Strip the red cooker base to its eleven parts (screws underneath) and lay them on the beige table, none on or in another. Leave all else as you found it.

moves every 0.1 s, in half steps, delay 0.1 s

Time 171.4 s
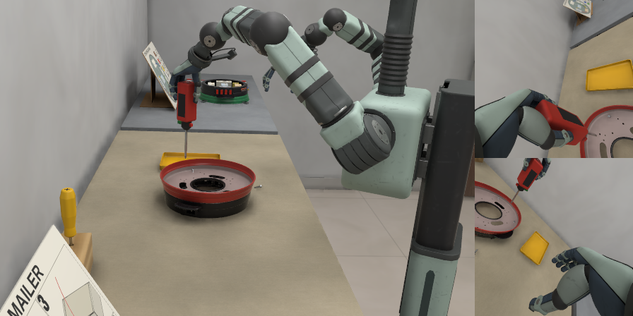C519 R535584659500600500401500515070t512498604i517581606m503581605r489581602e619550673 L468582605500600500579500439036t513489605i518440605m504440606r490439602e519528530

L520530552
L515526537
L511518523
L505508511
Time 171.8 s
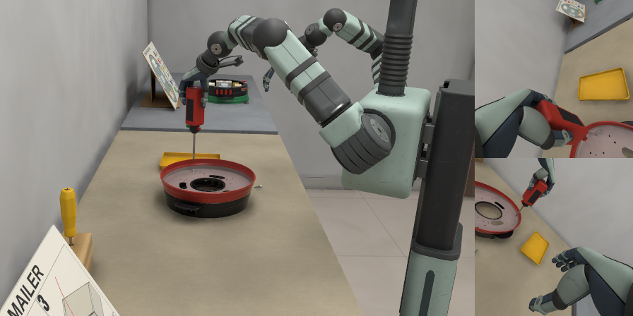C519 R535584659500600500401500515070t512498604i517581606m503581605r489581602e619550673 L471588616500600500578500438036t513489605i518440605m504440606r490439602e520532537

hold
hold
hold
hold
L503496496
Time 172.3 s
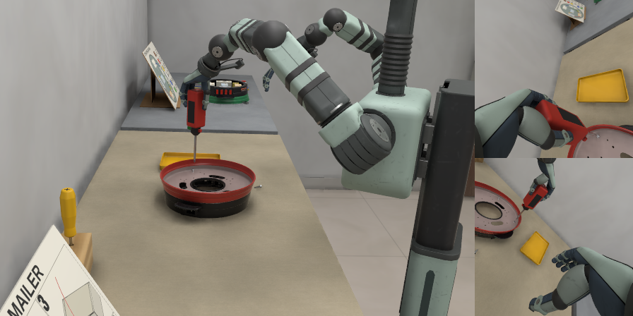C519 R535584659500600500401500515070t512498604i517581606m503581605r489581602e619550673 L472589617500600500578500438036t513489605i518440605m504440606r490439602e520533539

hold
L502496495
L501496493
Lt501470492
L502496495
hold
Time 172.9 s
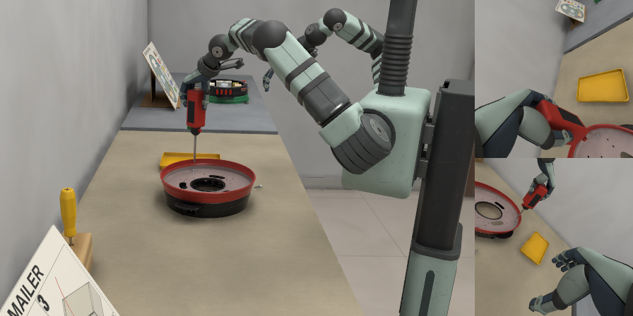C519 R535584659500600500401500515070t512498604i517581606m503581605r489581602e619550673 L472589617500600500578500438036t513489605i518440605m504440606r490439602e520532539

L503496496
L501500497
L498512496
L494518496
L494514496
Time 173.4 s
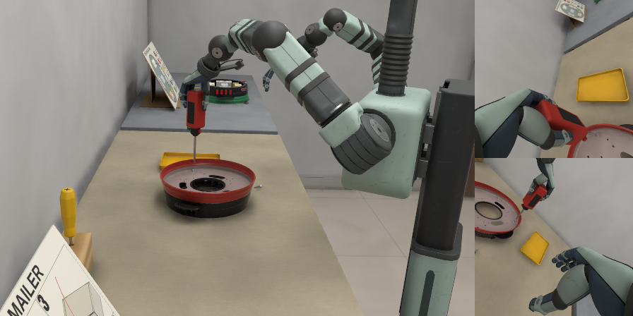C519 R536584659500600500401500515070t512498604i517581606m503581605r489581602e619550673 L471591617500600500578500438036t513489605i518440605m504440606r490439602e519533539

L498512496
L501518497
L503520496
L503520496
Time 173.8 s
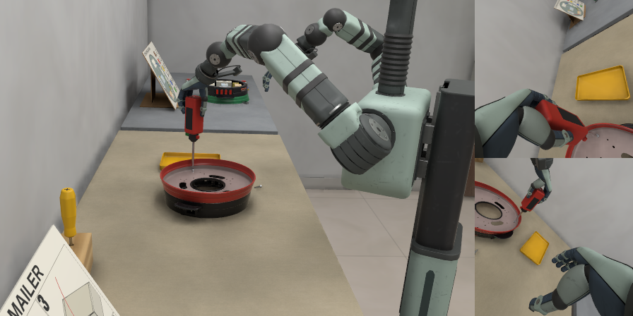C519 R535584659500600500401500515070t512498604i517581606m503581605r489581602e619550673 L470595617500600500578500438037t513489605i518440605m504440606r490439602e518535539

L502520495
L500520496
Lt503470492
hold
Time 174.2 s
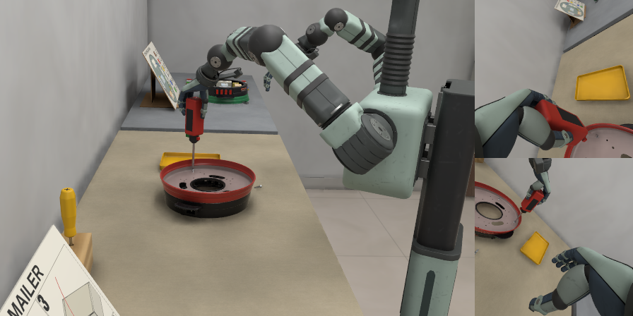C519 R536584659500600500401500515070t512498604i517581606m503581605r489581602e619550673 L471596617499600501578501438037t512489605i518441605m504440605r490439602e517535539

Lt509468492i498513496r501505499
hold
Lt512468492
hold
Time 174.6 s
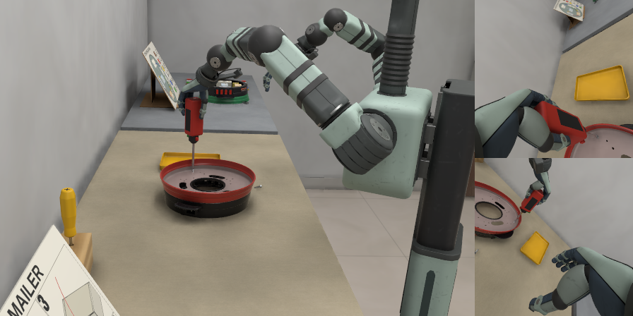C519 R536584659500600500401500515070t512498604i517581606m503581605r489581602e619550673 L471596617499600501578501437036t505490604i517443605m505440605r491436602e517535539

Lt517468493i499512497r500506499
Lt520468493m499510497
L502516495t522467492i499511497
hold
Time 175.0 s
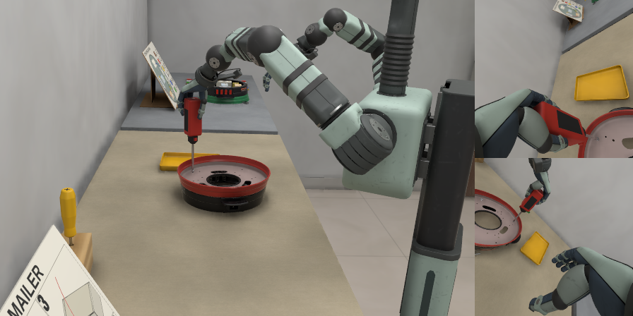C519 R536584659500600500401500515070t512498604i517581606m503581605r489581602e619550673 L470596617499600501577501436036t502490603i517444605m505439605r491435602e517535538

L499514498t524466492r499507498
hold
Lt516467491i499516496m498511497
Lt491469493r500503500
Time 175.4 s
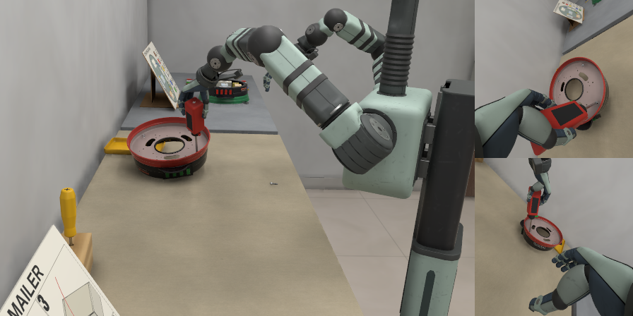C519 R536584660500600500401500515070t512498604i517581606m503581605r489581602e619550673 L470596618497600502578504437026t527478602i516443604m504437605r489439601e517535538

L500506491t489490497i501511497m500511498r500501501
Lt491496500i500508498m500508499r500501501
Lt491515507i501493503m500497503r500500501
Lt492511507i500496503m500497503r500504501
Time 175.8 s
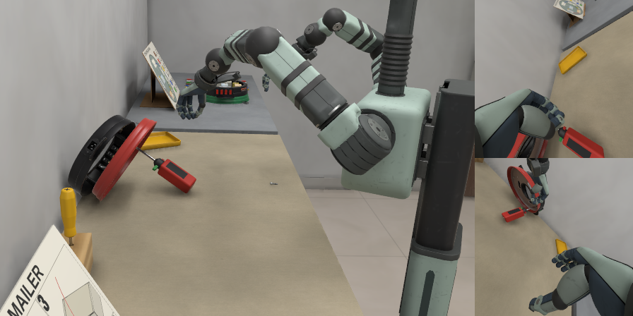C519 R535584659500600500401500515070t512498604i517581606m503581605r489581602e619550673 L470598617500600500578500438000t521461598i517455602m504452602r489441602e517536538

Lt493508505i501499502m500500502
Lt497499502m500504501r500505500
Lt499495500i500505500m500505500r500506500
Lt500495500i500505500m500505500r500506500
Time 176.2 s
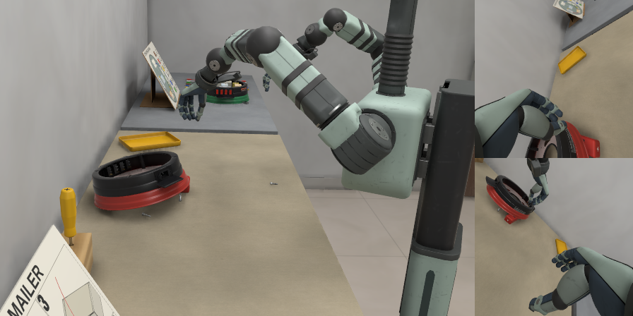C519 R535584659500600500401500515070t512498604i517581606m503581605r489581602e619550673 L470598617500600500578500438005t513470605i518453605m503452605r489445602e517536539

Lt500495500i500505500m500505500r500506500
Lt501494498i500503499m500502499r500507500
Lt502483493i499509496m500505498r500508500
Lt503473487i498515493m500507496
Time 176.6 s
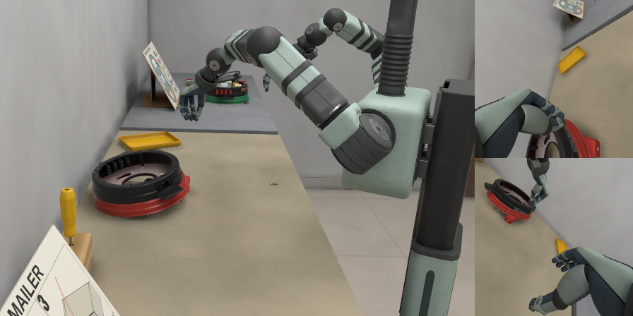C519 R536584659500600500401500515070t512498604i517581606m503581605r489581602e619550673 L470598617500600500578500438000t513465605i518457606m503457605r489452603e517536539

Lt502483493i499511496m500505498
Lt501494498i499506498m500501500
Lt501503500i499502499m501500500
Lt501502500i499502499m501500500
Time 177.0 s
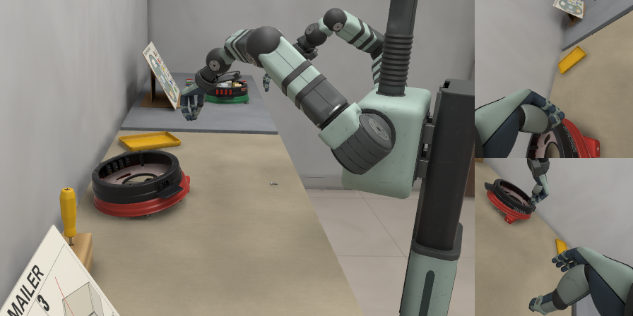C519 R535584659500600500401500515070t512498604i517581606m503581605r489581602e619550673 L470598617500600500578500438000t512459603i519457606m503458604r489458603e517536539

hold
hold
hold
hold
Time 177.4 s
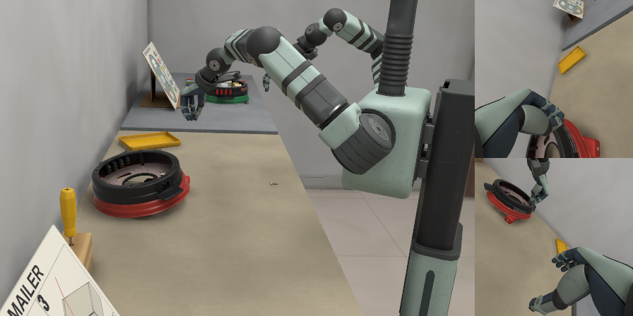C519 R535584659500600500401500515070t512498604i517581606m503581605r489581602e619550673 L470598617500600500578500438000t512463603i518456605m504458605r489458603e517536539

hold
Lt500499499
hold
hold
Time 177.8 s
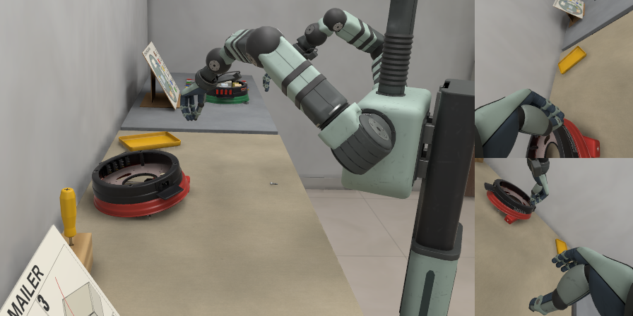C519 R535584659500600500401500515070t512498604i517581606m503581605r489581602e619550673 L470598617500600500578500438000t512463603i518456605m504458605r489458603e517536539

hold
hold
hold
hold
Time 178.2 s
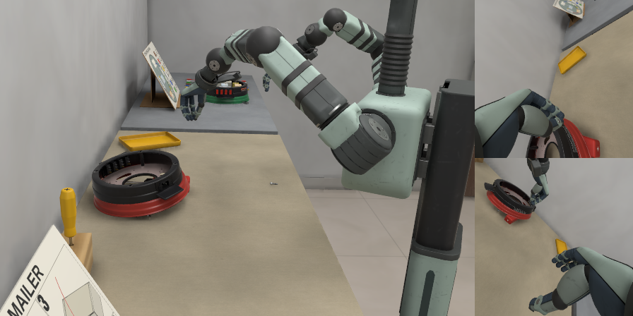C519 R535584659500600500401500515070t512498604i517581606m503581605r489581602e619550673 L470598617500600500578500438000t512463603i518457605m504458605r489458603e517536539

hold
B503495503
B508486508
B514475514
B519466519
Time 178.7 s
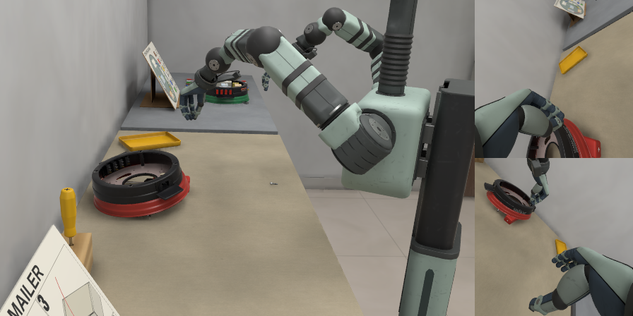C519 R533583661500600501401500513070t512498604i517581606m503581605r489581602e615550680 L469598618500600501579500439000t512463603i518457605m504458605r489458603e516536543

B524459523
B527453526
B530448529
B532446531
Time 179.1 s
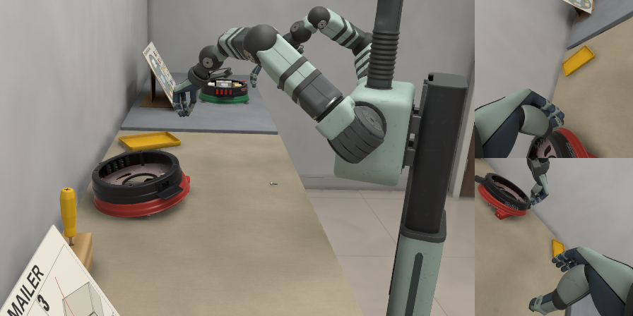C519 R524584677500600500400500507070t512498604i517581606m503581605r489581602e606550697 L462598629500600500583500444000t512463603i518457605m504458605r489458603e515536555

B532445531
B531446530
B530449529
B527454526
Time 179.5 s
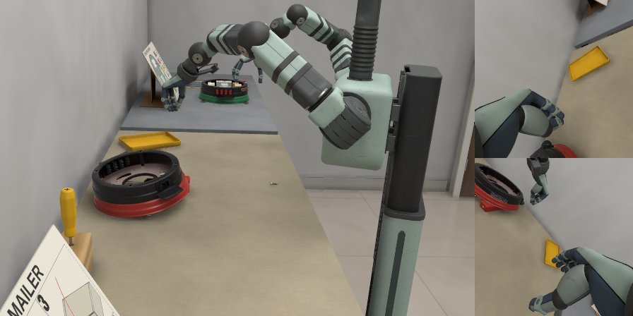C519 R509584696500600500400500498070t512498604i517581606m503581605r489581602e588550724 L452598643500600500588500453000t512463603i518457605m504458605r489458603e511536574

B524459523
B519467519
B513476513
B508486508
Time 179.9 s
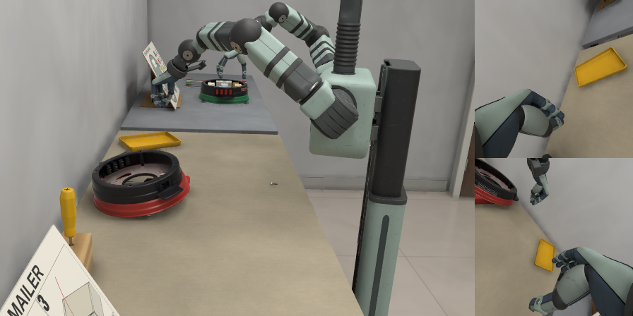C519 R494584711500600500401500490070t512498604i517581606m503581605r489581602e571550745 L442599654500600500591500459000t512463603i518457605m504458605r489458603e506536589

hold
hold
hold
hold
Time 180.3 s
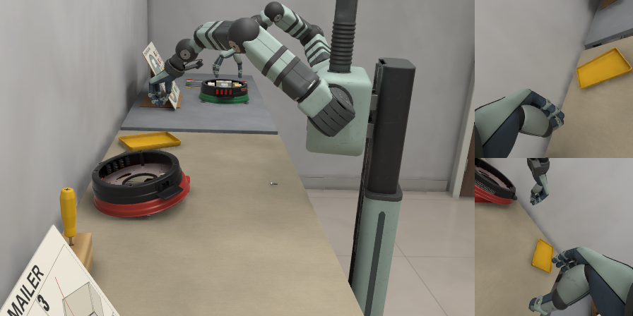C519 R493584712500600500401500489070t512498604i517581606m503581605r489581602e570550747 L441598654500600500592500460000t512463603i518457605m504458605r489458603e506535590

hold
hold
hold
hold
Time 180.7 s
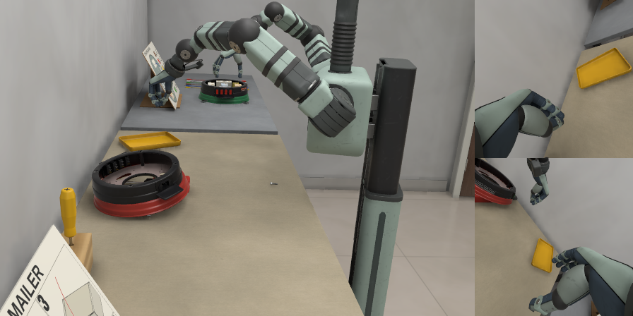C519 R493584712500600500401500489070t512498604i517581606m503581605r489581602e570550747 L441598655500600500592500460000t512463603i518457605m504458605r489458603e506536591

hold
hold
R485516505499494503500t500505500i500498500m500498500r500498500 L500504482500514500500t500499500i500501500m500499500r500499500
R464534513498490505500t500508500i500495500m500494500r500494500 L502510466500530500500t500510502i501491502m499490502r499489501
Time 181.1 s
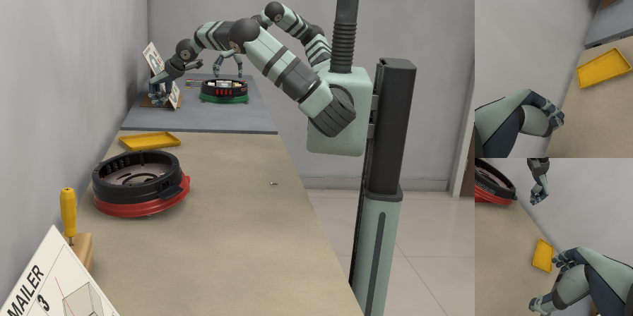C519 R492584712500600500401500488070t512498604i517580606m503581605r489581602e570551747 L441598654500600500591500459000t512463603i518457605m504458605r489458603e505536588

R446550517497486508500t500511500i500492500m500491500r500491500 L500512458500534500500t500525502i501477502m500481502r499477501
R435560517498482510500t500511500i500490500m500489500r500489500 L499510456500534500500t500532501i500472500m500473501r500474500
R433564523498480510500t500506500i500489500m500489500r500489500 L500510458500536500500i499477499
R432564525496478511500t500505500i500491500m500495500r500495500 L501510460502536499500i499487498m500485499r501488499
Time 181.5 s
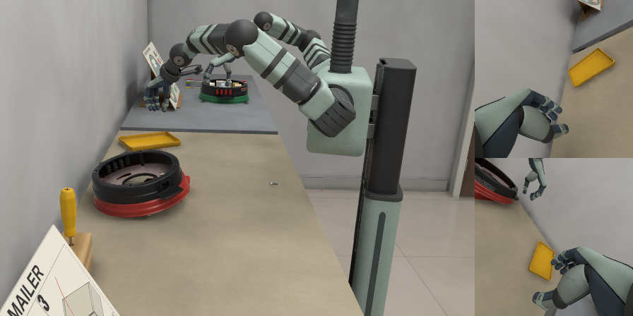C519 R482594716495600498403495478052t513508604i517573606m504573605r489573602e567556749 L441601646500600500580500440030t512482605i519438608m503441607r489439604e504536578

R432566524496478511500t500503500i500496500m500495500r500495500 L503510459502534499500r501493499
R431566522496480511500t500504500i500497500m500497500 L502510457500534500500t500501500r500495499
R431564522496480511500t500502500i500498500m500498500 L500510458500536500500t501500500i499500499
R432566524496480511500t501509499i500493499m500497499 L500510458500536500500
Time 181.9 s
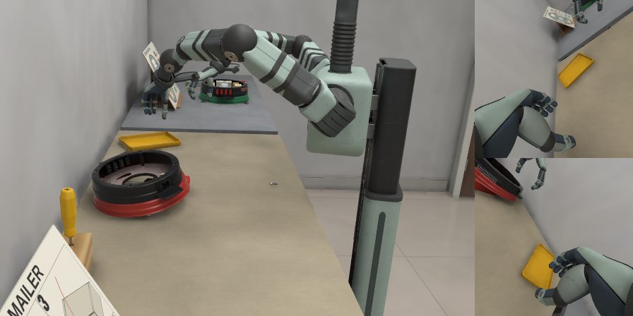C519 R464611722488599494408487462038t513514604i517565606m504565605r489565602e557562748 L441604636500600500558500418057t512496604i518426606m503427606r490426602e502539566

R436568519496482511500t500501500i500499500m500499500 L500512458500534500500
R447568514498484510500 L503512459500534500500
R461568505499490507500 L503510459500534500500
R472564498500494504500 L500510458500534500500
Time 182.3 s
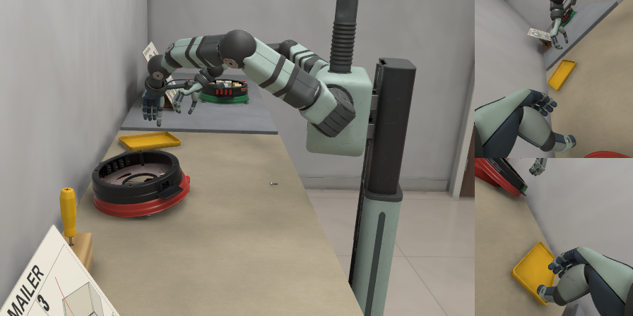C519 R452625726484598490415481451033t513517604i517562605m504564605r489564602e548566745 L440606629499600500537500407057t513495604i518426605m503426606r489426602e502541561

R487550495i500501500 L500510458499536498500
R495534494 L503510459499536498500
R498516496 L503510461500534500500
L501510460502532499500
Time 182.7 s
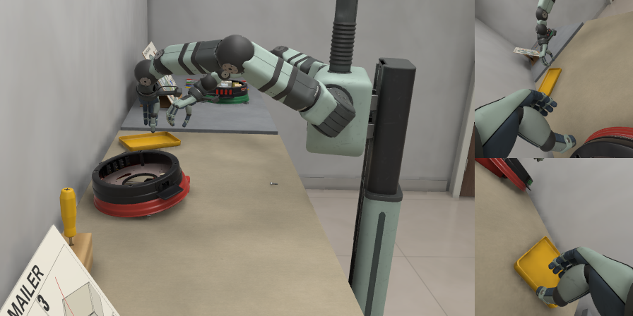C519 R447637726482598490416479449036t513515604i517563606m504564605r489564602e542571743 L440609620500600500510500401057t513495604i517426605m503426606r489426602e501543559

L501510464502528499500
L501508473500522500500
L502502486500512500500
L502500495500504500500
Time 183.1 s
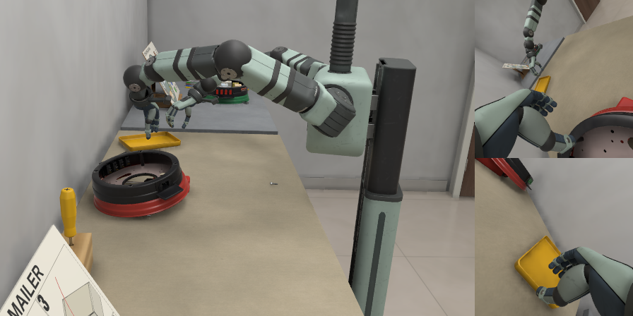C519 R447637726482598490416479449036t513515604i517564606m504564605r489564602e542571743 L440611613500600500489500401057t513495604i517426605m503426606r489426602e499546559

hold
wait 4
L502500499
hold
hold
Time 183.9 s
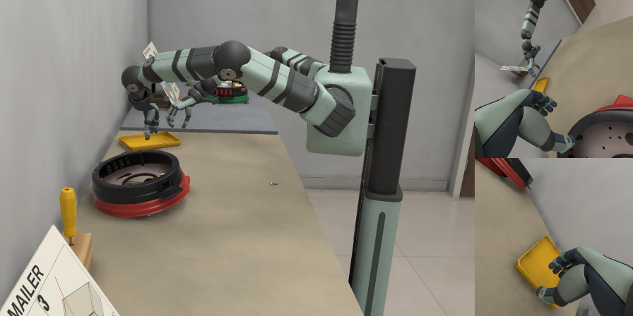C519 R447637726482598490416479449036t513515604i517564606m504564605r489564602e542571743 L439611613500600500487500401057t513495604i517426605m503426606r489426602e499547559

hold
R502516495504500494500
R501532493507500488500
R500538496506500490500e473516484
R501536497504500494500e479522488
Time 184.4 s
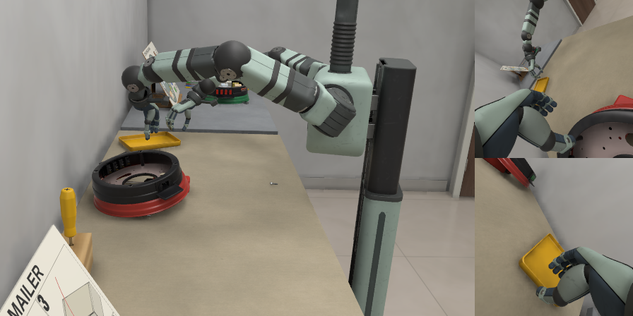C519 R447641726487599492416485449036t513515604i517564606m504564605r489564602e539571742 L440611613500600500487500401057t513495604i517426605m503426606r489426602e499547559

R502530499
R501518497
R503508496
hold
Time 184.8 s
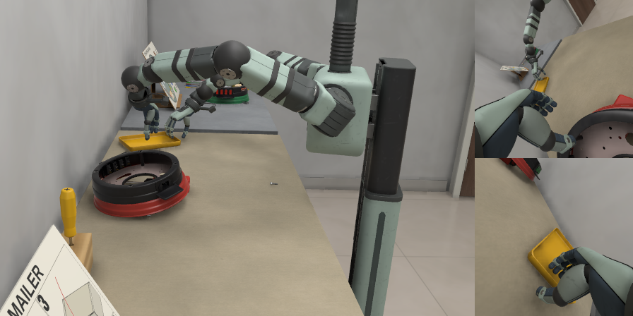C519 R447648726490599494415488448036t513515604i517564606m504564605r489564602e537575740 L439611613500600500487500401057t513495604i517426605m503426606r489426602e499547559

hold
hold
hold
R502496499
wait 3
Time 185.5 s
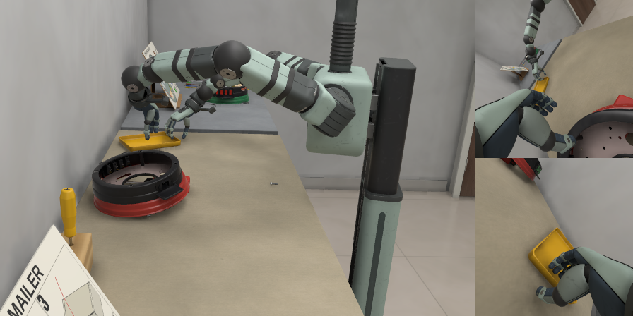C519 R447648726490599494415488449036t513515604i517564606m504564605r489564602e537575740 L439611613500600500487500401057t513495604i517426605m503426606r489426602e499547559

Rt500503500i500496500m500497500r500496500
Rt500504500i500494500m500495500r500495500
Rt500504500m500495500r500495500
Rt500504500i500494500m500495500r500495500
Rt500503500i500494500m500495500r500495500
Rt500503500i500494500m500495500r500495500
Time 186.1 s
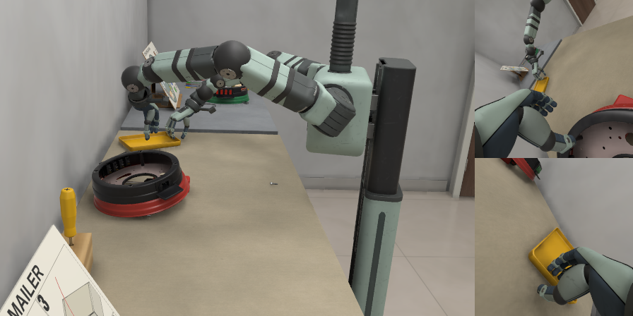C519 R447648726490599494415488449026t513519604i517558606m504558605r489559602e537575740 L439611613500600500487500401057t513495604i517426605m503426606r489426602e499547559

Rt500503500i500494500m500495500r500495500
Rt500504500i500499499m500495500r500495500
Rt500504500m500495500r500495500
Rt500504500i500501500m500495500r500495500
